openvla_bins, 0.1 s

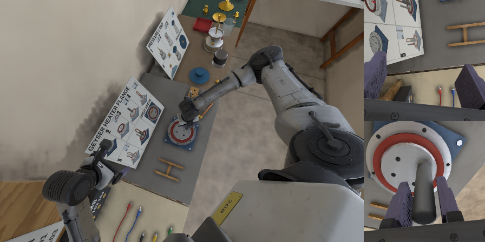R 30 13 773, 0 36 93, 97 -23 9, 33. L -247 153 520, 17 -5 98, 80 59 -11, 94. Base. Head -44 69. Camera 1684, 0 -36 -93

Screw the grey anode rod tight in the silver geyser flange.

128 128 128 129 113 91 90 128 128 128 128 128 128 255 128 128 128 128 128
